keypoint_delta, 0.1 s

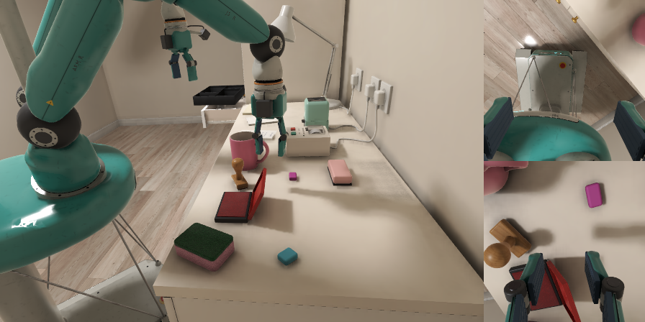R 48 260 615, -1 100 0, 93 1 -36, 42. L -184 118 866, 0 100 0, 61 0 -79, 96. Camera 367, -3 42 90, 100 8 0

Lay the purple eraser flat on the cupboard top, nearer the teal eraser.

R535527522501501493506500509 L500500500500500500500500500
